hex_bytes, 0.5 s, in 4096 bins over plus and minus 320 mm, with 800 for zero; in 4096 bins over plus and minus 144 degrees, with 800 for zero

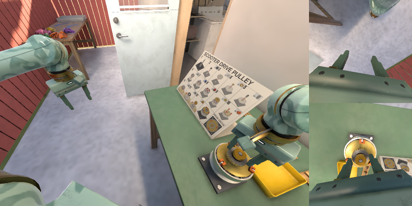R 265 356 143, 0 100 1, -57 -1 82, 50. L -318 338 355, 0 100 0, -65 0 -76, 67. Base. Camera 520, 0 70 72, 100 0 0

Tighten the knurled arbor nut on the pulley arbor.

79E6E25B58037FA8008B3800800800800800800634800800800
